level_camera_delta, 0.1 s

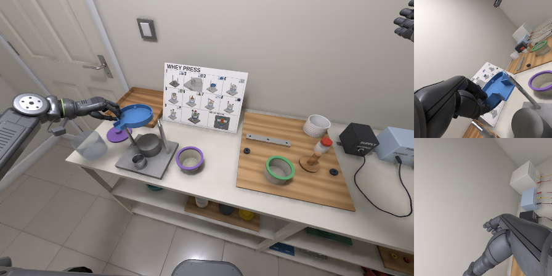R 335 50 370, -24 0 97, 92 33 23, 81, tips 13 -10 103, 18 89 104, 3 90 105, -11 90 102, -24 88 86. L -326 390 437, 36 89 29, -72 46 -52, 1, tips 12 -36 104, 20 -46 105, 5 -52 105, -9 -36 47, -18 -35 43. Base. Camera 1494, 0 75 66, 100 0 0

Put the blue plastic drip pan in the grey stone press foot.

R500500500500500500500 L505574494508487497499t503490497i498508497m500505498r500501500l500500500 B500500500
